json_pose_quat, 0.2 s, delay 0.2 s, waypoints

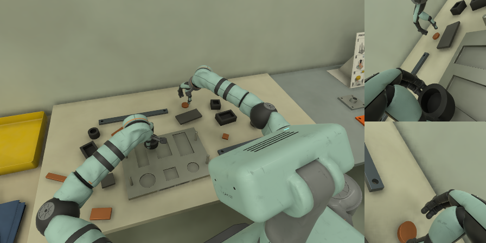R 770 -193 907, -1 0 -100, 99 17 -1, 47, tips 13 9 105, 18 69 105, 4 70 105. L 588 60 932, 2 0 -100, -88 47 -2, 48, tips 12 -9 105, 17 -71 105, 3 -68 105. Base. Camera 76 205 1583, 60 -34 -72, -46 -89 3
{"right": {"position": [0.770, -0.193, 0.907], "rotation": [0.001, -0.645, -0.764, 0.003], "gripper": 0.047, "thumb": [0.013, 0.009, 0.105], "index": [0.018, 0.069, 0.105], "middle": [0.004, 0.070, 0.105]}, "left": {"position": [0.588, 0.060, 0.932], "rotation": [0.008, -0.515, 0.857, -0.007], "gripper": 0.048, "thumb": [0.012, -0.009, 0.105], "index": [0.017, -0.071, 0.105], "middle": [0.003, -0.068, 0.105]}, "base": [0.000, 0.000, 0.000]}

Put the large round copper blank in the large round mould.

{"right": {"position": [0.769, -0.193, 0.907], "middle": [0.003, 0.069, 0.105]}, "left": {"position": [0.482, 0.115, 0.922], "rotation": [0.001, -0.492, 0.870, 0.000], "gripper": 0.034, "thumb": [0.014, -0.022, 0.103], "index": [0.018, -0.063, 0.106], "middle": [0.003, -0.065, 0.105]}}
